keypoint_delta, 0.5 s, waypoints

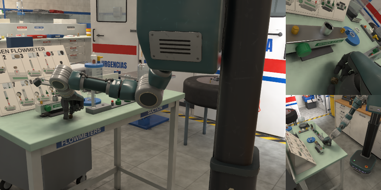R -293 392 1121, 0 100 3, 9 -3 100, 14, tips 18 26 106, 17 68 108, 6 44 74, -10 40 65, -21 39 59. Base. Camera 395, 1 25 97, 100 -2 0

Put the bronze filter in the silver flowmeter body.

R506500517t499500500i500500500m500500500r500500501l500500500
